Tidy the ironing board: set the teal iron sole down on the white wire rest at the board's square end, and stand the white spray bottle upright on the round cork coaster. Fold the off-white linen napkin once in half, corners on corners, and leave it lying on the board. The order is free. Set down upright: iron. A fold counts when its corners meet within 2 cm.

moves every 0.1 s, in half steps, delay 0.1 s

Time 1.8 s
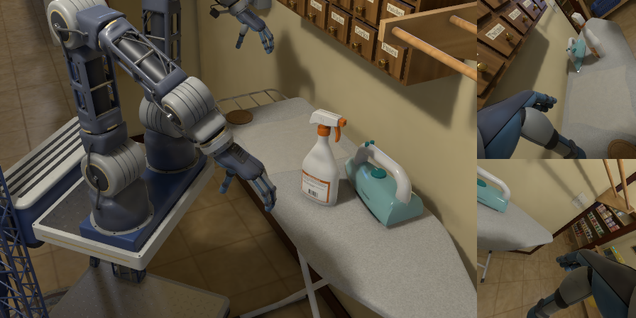C534 R505658460500600500593500463081t513490603i518589604m503590605r489590602e419592519 L512662645500600500407500537081t513510603i518411604m503411605r489410602e452592588

R496502499 L496500499
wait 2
Re509492494 L499502499e507494510
Le508490511
Re511486495 L496502499e508488511
R497504497e511484495 Le508486511
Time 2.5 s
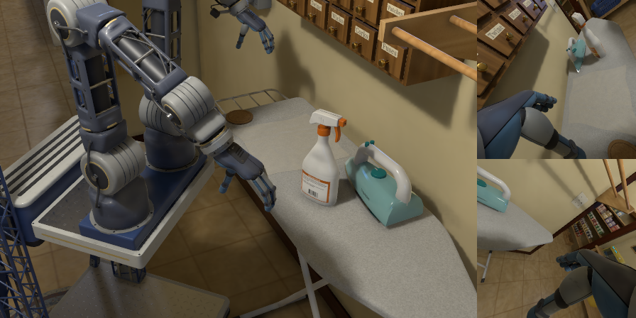C534 R505658460500600500593500463081t513490603i518589604m503590605r489590602e420590518 L512663645500600500407500537081t513510603i518411604m503411605r489410602e452590589

Re513480493 Le510482513
Re513478493 Le511480514
Re514476492 Le511478514
Re514472492 Le511476517
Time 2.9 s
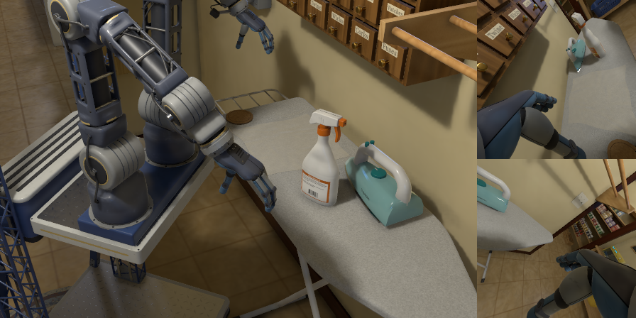C534 R505658460500600500593500463081t513490603i518589604m503590605r489590602e421585517 L512663645500600500407500537081t513510603i518411604m503411605r489410602e453586590

Re516470490 Le512472519
Re517468489 L497502500e514472520
Re519466488 Le515470521
Re521464488 Le515468521
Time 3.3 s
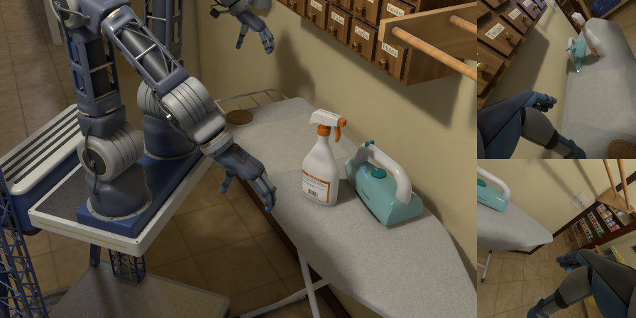C534 R505658460500600500593500463081t513490603i518589604m503590605r489590602e423578516 L512663645500600500407500537081t513510603i518411604m503411605r489410602e455579593

Re524464488 Le517468523
Re526462486 Le517466523
R496504499e527462485 Le517466526
Re529462484 Le518466527
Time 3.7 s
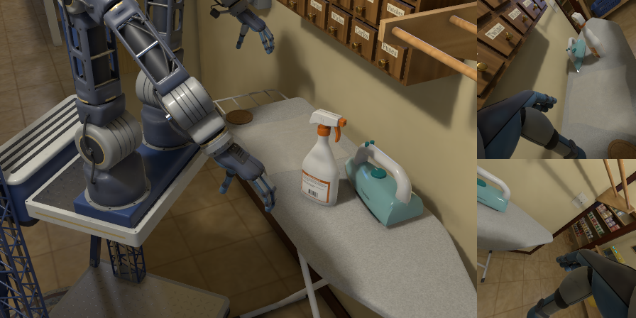C534 R505658460500600500593500463081t513490603i518589604m503590605r489590602e427570514 L512663645500600500407500537081t513510603i518411604m503411605r489410602e457572596

Re530462482 Le518466527
Re531462484 Le519466529
Re533462482 Le521468530
Re534464481 Le521468530
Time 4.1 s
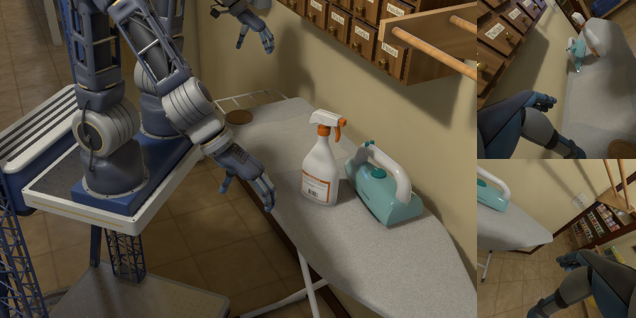C534 R505658460500600500593500463081t513490603i518589604m503590605r489590602e432562510 L512663645500600500407500537081t513510603i518411604m503411605r489410602e460564601

Re536464479 Le519470531
Re536466479 Le521470533
Re534466478 Le521472533
Re534468478 Le521474533
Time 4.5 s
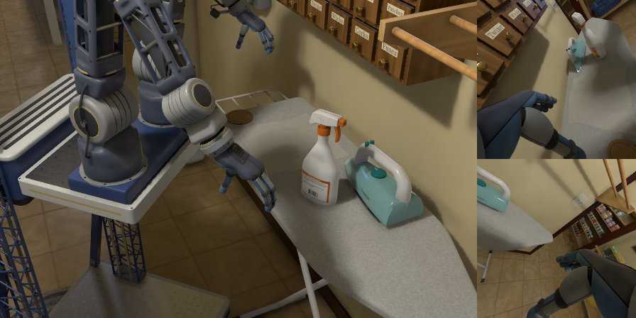C534 R505658460500600500593500463081t513490603i518589604m503590605r489590602e438554506 L512663645500600500407500537081t513510603i518411604m503411605r489410602e463557607

Re534472478 Le519476531
Re533474479 Le521478530
Re533476482 L496500499e519480529
Re536478485 Le518482527
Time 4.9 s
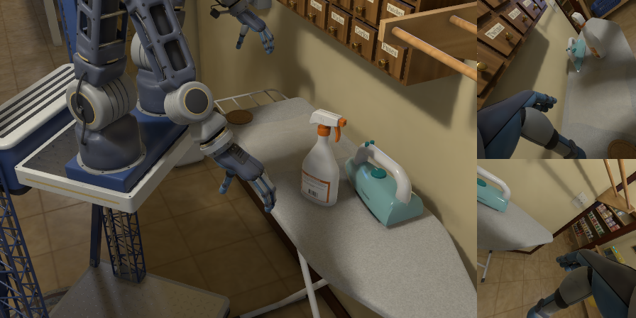C534 R505658460500600500593500463081t513490603i518589604m503590605r489590602e444548502 L512663645500600500407500537081t513510603i518411604m503411605r489410602e466552613

Re534480486 Le516484529
Re531482489 Le517486526
R497500497e531484492 Le515488524
Re528486495 Le515490521
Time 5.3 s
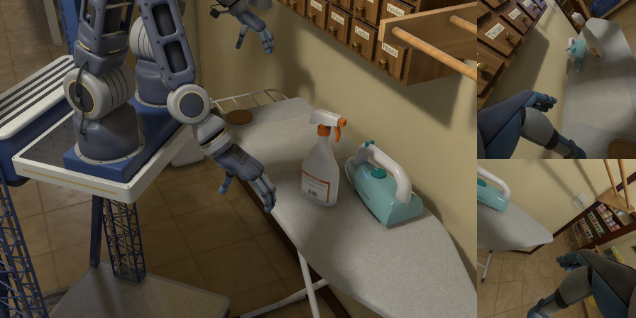C534 R505658460500600500593500463081t513490603i518589604m503590605r489590602e450544499 L512663645500600500407500537081t513510603i518411604m503411605r489410602e468548618

Re526488495 Le512492519
Re521490496 Le512494516
R496500499e520492498 L496498499e511494514
Re516494499 Le510496513
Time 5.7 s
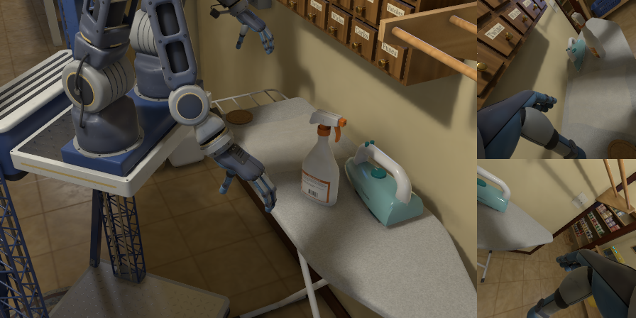C534 R505658459500600500593500463081t513490603i518589604m503590605r489590602e455541498 L512662645500600500407500537081t513510603i518411604m503411605r489410602e470546621

hold
hold
hold
hold
hold
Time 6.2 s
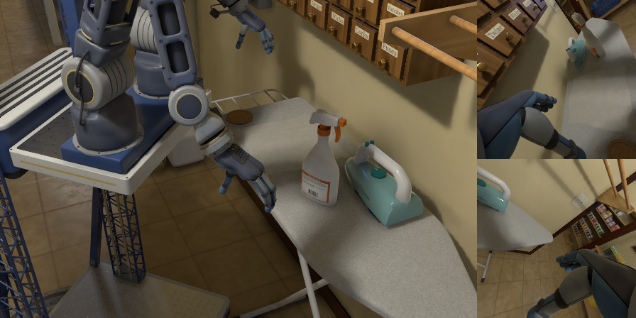C534 R505658460500600500593500463081t513490603i518589604m503590605r489590602e455541497 L512663645500600500407500537081t513510603i518411604m503411605r489410602e470545622

Li499500500m500510501r500506501
Li497500500m500536490r500528499
Li496500500m501550470r501552479
Li496500500m502538462r502548457
Lm502518470r500528459
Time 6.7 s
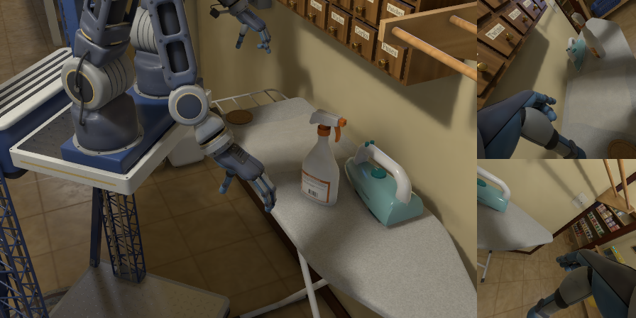C534 R505658460500600500593500463081t513490603i518589604m503590605r489590602e455541497 L512663645500600500407500537061t513510603i513412604m505461574r490465573e470545621

Lm501504486r501506474
Lm500502494r501499491
Lm500500496r501499496
Lm500500497r500500498
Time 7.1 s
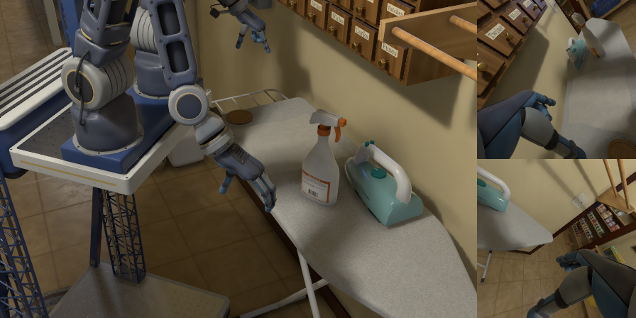C534 R505658460500600500593500463081t513490603i518589604m503590605r489590602e455541497 L512662645500600500407500537060t513511603i513412604m505463563r492466557e470545621

Ri498500500m500490501r500495501
Ri497500500m500463490r500472498
Ri496500500m501450470r501448478
Ri497500500m502462462r502453460
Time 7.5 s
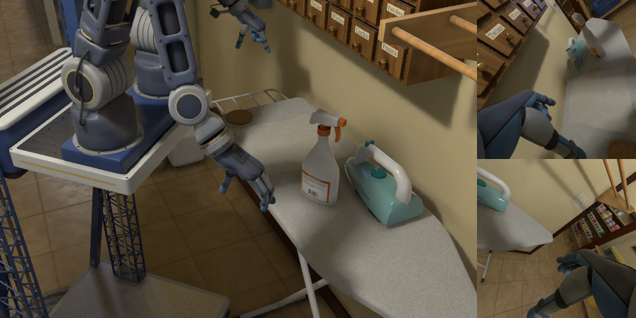C534 R505658460500600500593500463065t513490603i514589604m504545587r491548592e455541497 L512662645500600500407500537060t513511603i513412604m505463563r491466556e470545621

Rm502482470r501474458
Ri499500500m501496486r501493476
Rm500498494
Rm500500496r500500496
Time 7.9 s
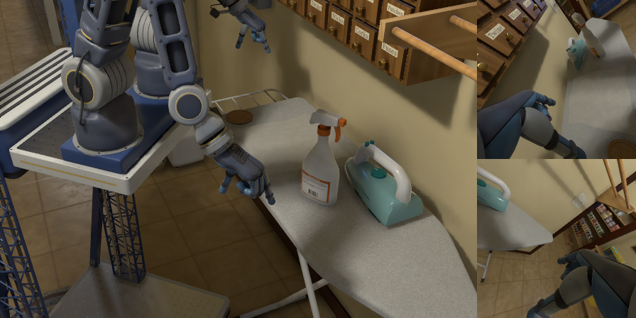C534 R505658460500600500593500463061t513489603i513589604m505537565r492534559e455541497 L512662645500600500407500537060t513511603i513412604m505463563r491466556e470545621

R499502504t500510501i500490501 L499502499t500490501i500511501
R501506518501496499500t500512501i500489501r500500497 L500506500500498500500t500488501i500512501
R506514538501492499500t500514501i500488501 L503510500500496500500t500486501i500513501
R513522560503488500500t500512500i500487500 L506514500499494499500t500488500i500510500
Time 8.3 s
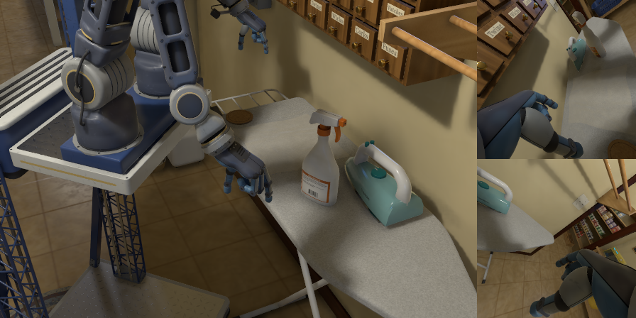C534 R506660466500600501594500467041t513503605i513576605m505537563r492534556e457541499 L513664645500600500406500535040t513498605i513426606m505463563r491466556e470546622

R517526578503486500500t500512500i500487500e543508530 L510518499499492499500t500488500i500511500
R518530588503484500500t500512500i500488500e556512549 L514524500500492500500t500488500i500510500
R521532594503482500500t500504500i500497500m500500499e561518566 L516530502499490501500t500497500i500501500
R522532595503482500500t501513498i501489498m500500498r500501498e559524579 L520534503497486500500t501488498i501511498m500500498r500500498
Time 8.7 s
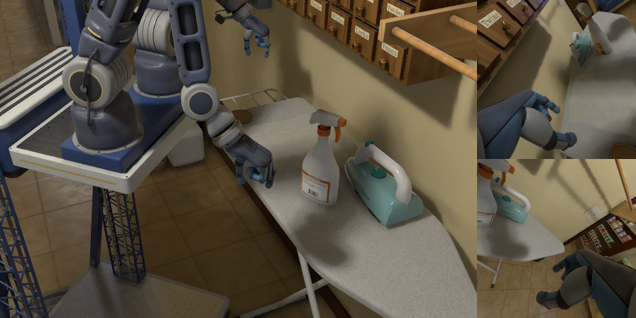C534 R511666485499600503598501479024t513514605i513564605m505537562r492534555e467544508 L516669646499600498404500528025t513487605i513435606m505463562r491466556e473549627

R521530594503484500500t500501500i500498500m500499500r500501500e555528589 L524536502499486499500t500498500i500503500m500501500r500500499
R521530594504482499500m500500501r500500501e551534596 L524540502499484499500t500497500m500500501
R522532595504482499500t500508499i500491499m500500499r500499500e542538601 L524542502497484500500m500500501r500500501
R521532597503482500500t499500500i499501500m500501500r500500501e532538597 L527542502497484500500
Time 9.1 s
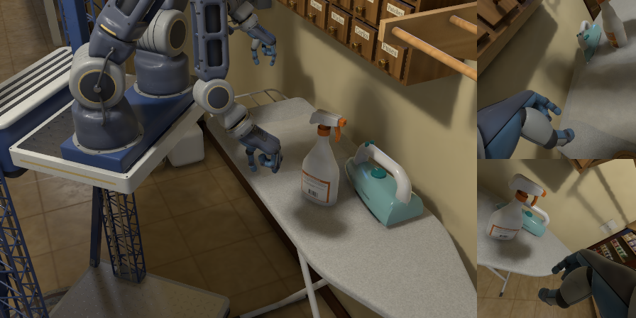C534 R517673506499600505600501492014t513520604i513557605m505537562r492534555e477550528 L523678646500600496401501517019t513483604i513438606m505464563r491467555e478555633

R521532597501482499500e523534584 L527542502497482500500
R522532595504482499500t500496501m500500501e516536582 L525542503499482499500
R522532595504482499500e510538579 L527542502499484499500
R521530597503482500500t500499500e505532565 L528542503497484500500
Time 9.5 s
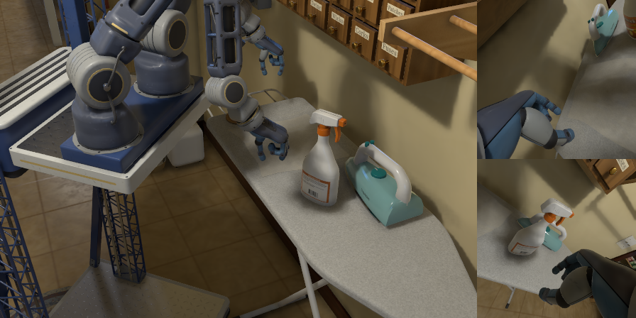C534 R522679525499600507600501503019t513517605i512561605m505537562r492534556e481558545 L528686647501600495400501505019t513483604i513438606m505464563r491466555e484562638

R520530595503482500500 L528542503497484500500
R521532594504482499500e500538566 L527542502499484499500e557542501
R522532595504484499500e497540566 L527542502499482499500e565542490
R522530595503484500500 L527540502497482500500e565542484
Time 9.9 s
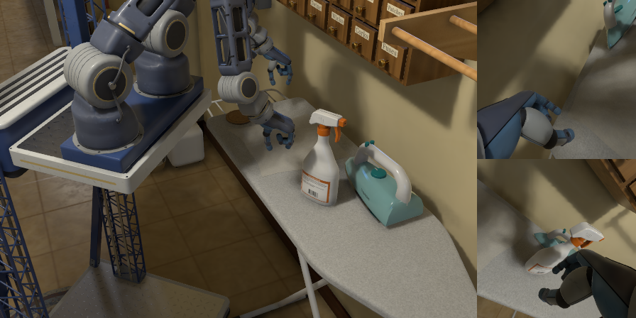C534 R528686548498600509598501518020t512517604i512562605m505537562r492534556e480565559 L536696648502600492400501491019t513483604i513438606m505464563r491466555e495570638

R524530594503482500500 L528540503497484500500e563544484
R528534592504482499500 L530542502499484499500e561548483
R535536588504486499500 L530542502499484499500e560546478
R544538583501488499500 L528540500497484500500e556546474
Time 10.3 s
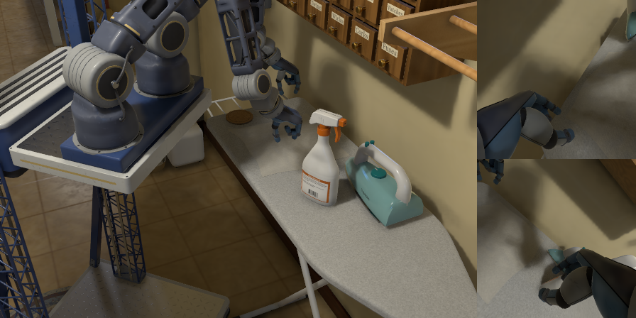C534 R535693568496599511596500529020t512517604i512562605m505537562r492534556e481573567 L543705649503599490402501479019t513483604i513438606m505464563r491466555e507579635

R552540574501490499500 L527538502497484500500e553546474
R560542567501494499500 L524536502499484499500e549544473
R567542561501496499500 L523534503500488500500e541542477
R573544555 L518532502500490500500e531540484
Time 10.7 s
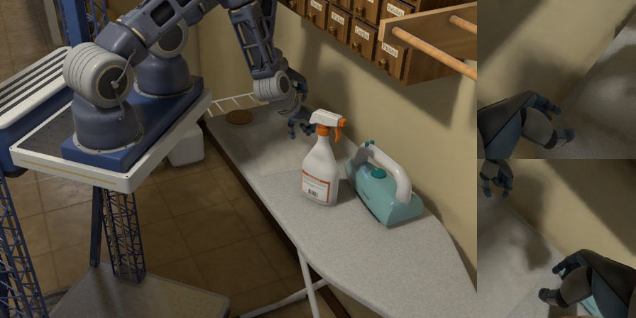C534 R547701582496599511594500534020t512517604i512562605m505537562r492534556e487584570 L548712649504599489405500470019t513483604i513438606m505464563r491466555e517588629

R577544548 L514526503500492500500e527538485
R577544545 L510524502e524534485
R574544542 L508524500500498500500e520532489
R564544538 L508524500499498499500e514532497
